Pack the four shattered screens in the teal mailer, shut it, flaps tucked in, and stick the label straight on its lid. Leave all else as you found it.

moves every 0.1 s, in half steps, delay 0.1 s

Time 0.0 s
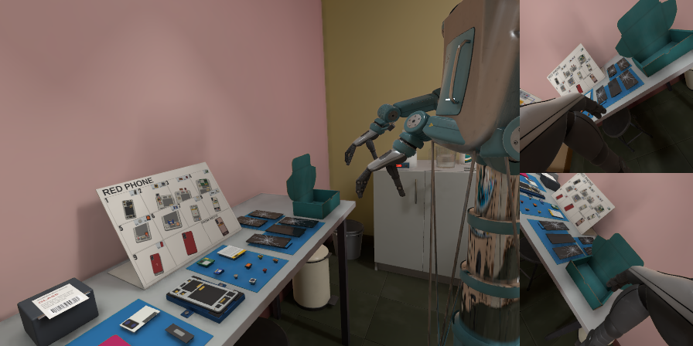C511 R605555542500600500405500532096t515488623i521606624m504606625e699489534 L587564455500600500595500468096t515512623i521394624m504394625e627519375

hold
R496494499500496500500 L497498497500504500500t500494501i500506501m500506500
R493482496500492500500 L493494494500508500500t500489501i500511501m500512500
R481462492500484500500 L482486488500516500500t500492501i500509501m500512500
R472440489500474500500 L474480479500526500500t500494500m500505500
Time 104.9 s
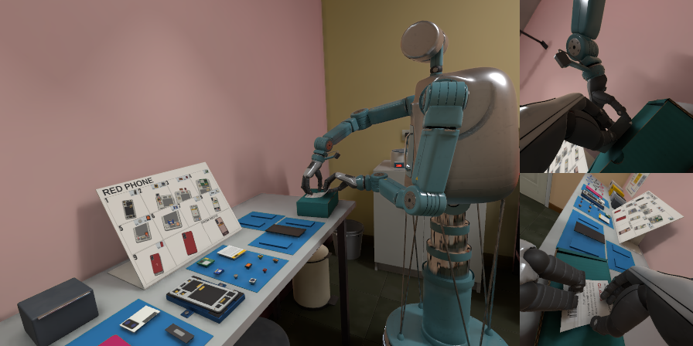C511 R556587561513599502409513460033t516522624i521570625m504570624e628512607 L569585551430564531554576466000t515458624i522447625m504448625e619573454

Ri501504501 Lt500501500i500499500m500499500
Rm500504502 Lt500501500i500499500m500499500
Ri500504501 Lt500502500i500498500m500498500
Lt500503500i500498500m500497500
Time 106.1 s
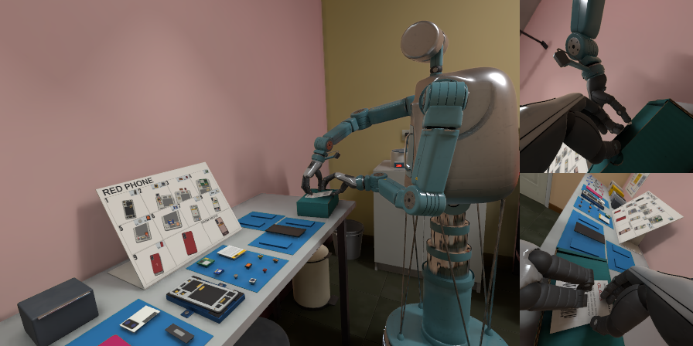C511 R556587561513599502409513460034t516522624i521571625m504571625e629512607 L568585551430564531554577466023t516474623i522436625m504436625e619573454

hold
L498500500t499500501
Ri500504500m500506502 L496498501t499499501
Ri500504500m500507502 L493498503i499500500
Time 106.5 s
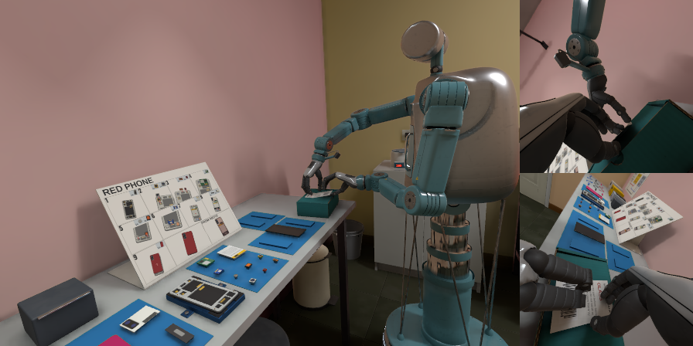C511 R556587561513599502409513460034t516522624i521572626m504571625e629512607 L569585551430564531554576466024t515475624i522436625m504436625e619573454

L495498503t500497500
L498498501
Lt501497499
Ri500502500 L502500499t501498500
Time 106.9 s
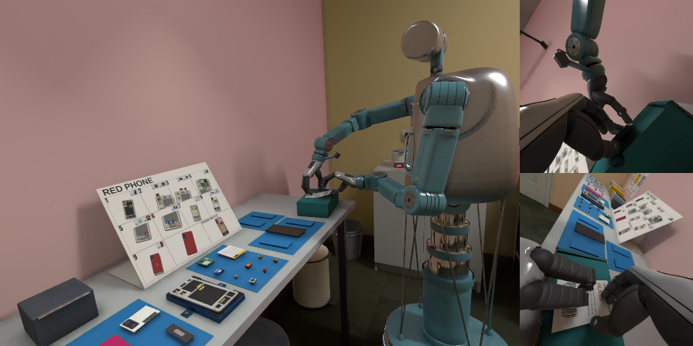C511 R556587561513599502409513460035t516522624i521573625m504571625e629512607 L568585551430564531554576466021t514472625i521436625m504436625e619573454

Rm500508502 L507500496
L514500493
Ri500501500 L521500490
L526500488
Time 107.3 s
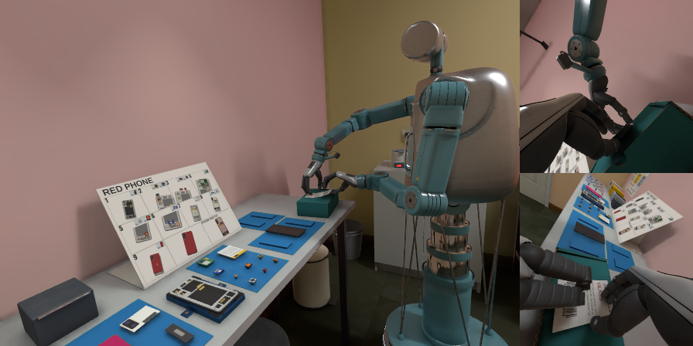C511 R556587561513599502409513460035t516522624i521574625m504571625e629512607 L570584550430564531554576466020t515471625i521436625m504436625e620573452

Ri500500501m499508502 L526500488
L514500493
Rm499509502
Ri501500500
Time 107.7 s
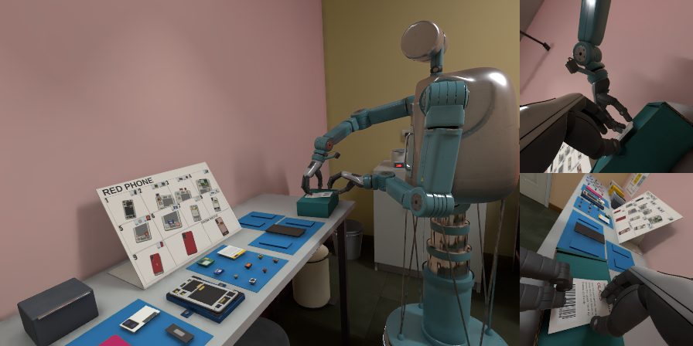C511 R556587561513599502409513460035t516522624i521573626m504572625e629512607 L575584548430564531554576465020t515471625i521436625m504436625e623573450

Rm500507502
R503512503i500499500 L498500500
L496496491499502498500
R504510501 L489490475499504494500
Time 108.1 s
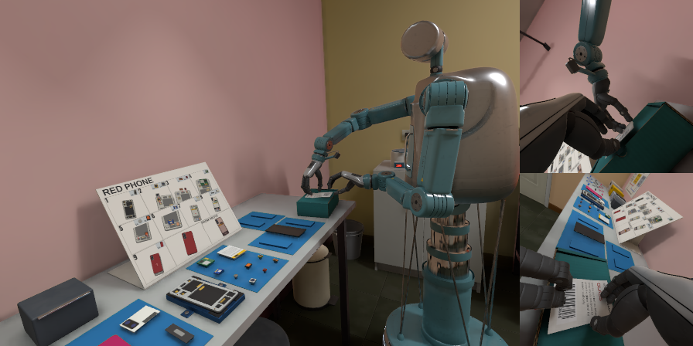C511 R556587561513599502409513460035t516522624i521573626m504573625e629512607 L574584547430565531555576465020t515471625i521436625m504436625e622573450

R507500497 L481480450501510488500
R512490491501502496500m500506502 L473470430499514485500e463480411
R532490479m500504502 L468462418500518484500e447464395
R545496476m500498500 L463460413497522485500e437446384
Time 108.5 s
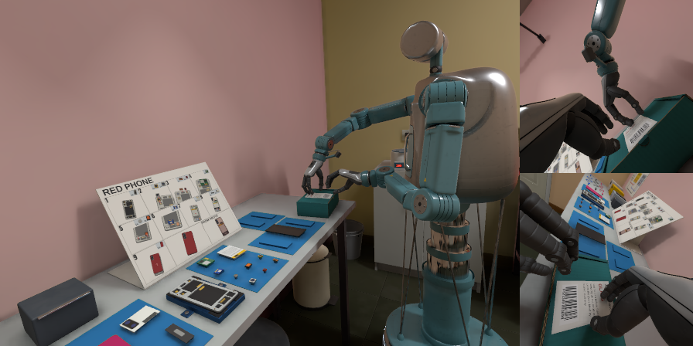C511 R558586560514599502409514461038t516522624i521572626m504578627e629511608 L570579536439570536558571460020t515471625i521436625m504436625e618571438

R537510482500500500500m500494498 L459462412497528487500e426424376
R519520490 L455464413494530490500e423400375
R507518497 L454468417494530492500e432382385
R504510499m500498500 L458472424495526495500e449378404
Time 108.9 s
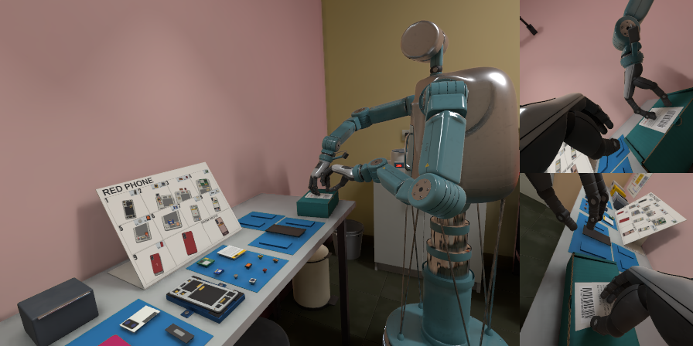C511 R564587556513599502409513461035t516522624i521571626m504573625e631511610 L562571518453576545554565446020t515471625i521436625m504436625e603556413

R511500498 L470478444495520495500e469404433
R517490496 L479486466497512497500e484438463
R532488487i500501499 L489494485499506498500
R544494478
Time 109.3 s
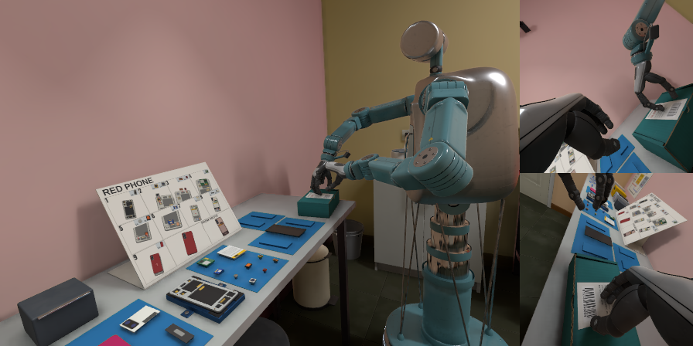C511 R567586555514599502409514461034t516522624i521572626m504571625e632510611 L556567508462579548549561438020t515471625i521436625m504436625e594534398

R537512482 L500502498
R518520492
R507518497i500500501
hold
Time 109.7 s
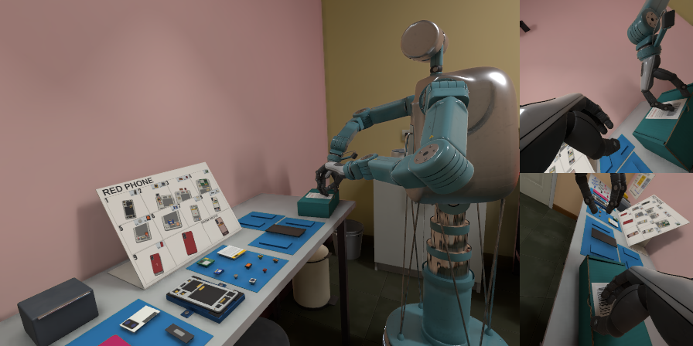C511 R572588552513599502409513461034t516522624i521572625m504571625e633512612 L556567508462579548549561438020t515471625i521436625m504436625e594534397

Rm501502501
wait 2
R504498499t500494500i501507500m500509501 Lt500506500i500494500m500494500
R504484501t500488500i501514500m500516501 Lt500511500i500488500m500489500
R506456508498502500500t500484500i501520499m500520500e507470514 Lt500516500i500484500m500484500
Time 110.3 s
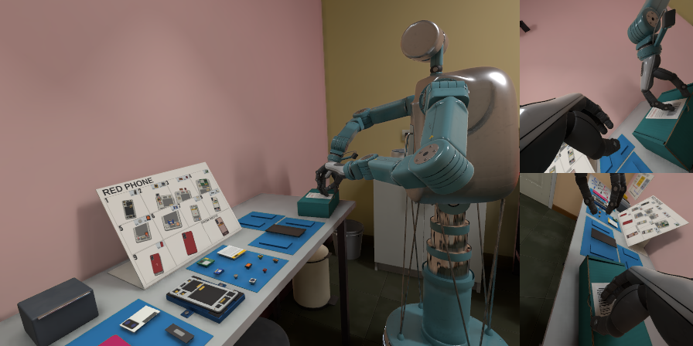C511 R573587552513599502409513461036t516521624i521573626m504572625e633512613 L556567508462579548549561438022t515471625i521435625m504435625e594534397

R513436515494508501500t500487500i500513500e520460527 Lt500516500i500485500m500485500
R525442533489516502500i500506500m500505499
R538460548485524505500i499500500
R542472555483528504500m500498500
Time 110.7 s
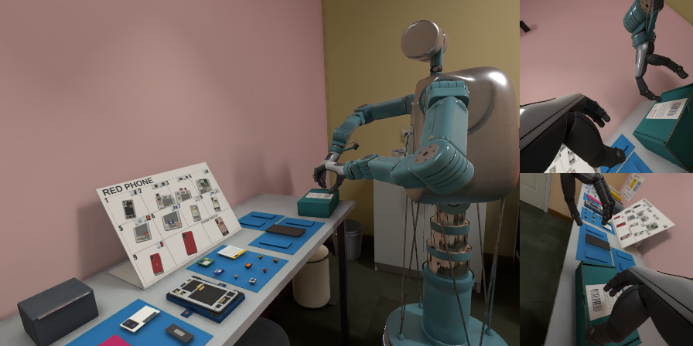C511 R576577555513599497406511466070t515506624i522591625m504591625e638506618 L556567508462579548549561438056t515489625i521418625m504417625e595534397

R544478556481528504500
R545478554481528504500
R545478554481528504500
R541480551483526504500
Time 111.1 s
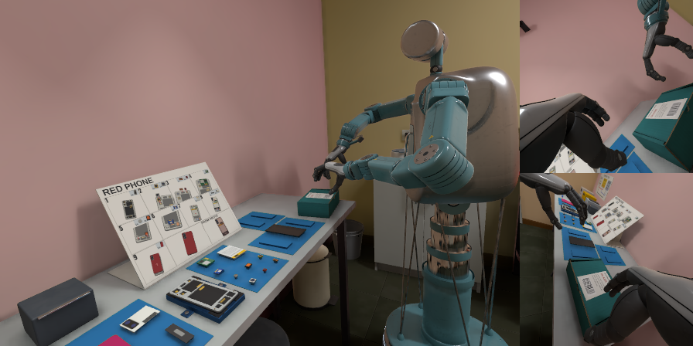C511 R585571566507598482401504485070t515504624i521589625m504589625e657507629 L556567508462579548549561438060t515491625i521416625m504416625e595534397

R537484544485522505500
R526488531489516504500
R516492520494510501500
hold
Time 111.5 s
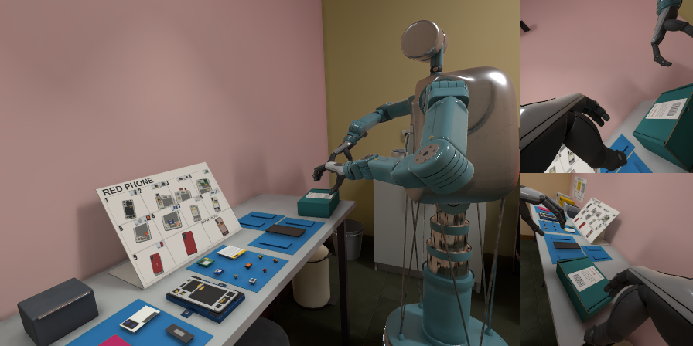C511 R593567575499595470400500502070t515504624i521590625m504589625e673507634 L556567508462579548549561438060t515491625i521416625m504416625e595534397

R501500502
R500500500500500500500
Re498492501
hold
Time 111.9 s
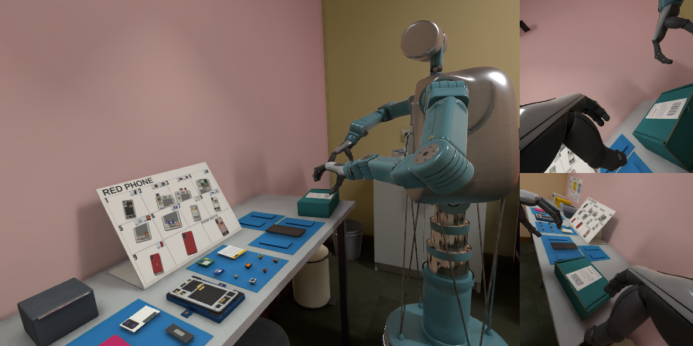C511 R593567576499595469400500504070t515504624i521590625m504589625e675507634 L556567508462579548549561438060t515491625i521416625m504416625e595534397

hold
R500500500
hold
hold
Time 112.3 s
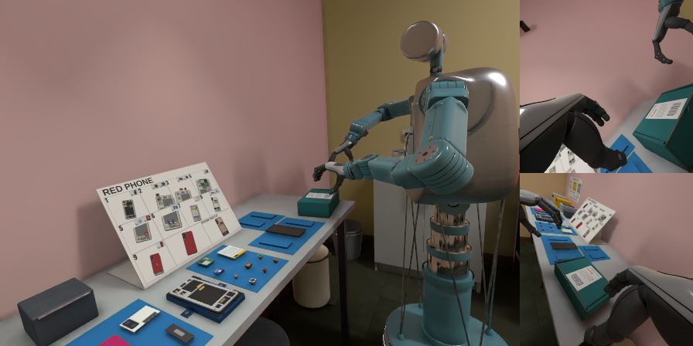C511 R593567576499595469400500504070t515504624i521590625m504589625e675506635 L556567508462579548549561438060t515491625i521416625m504416625e594534397

hold
hold
hold
hold
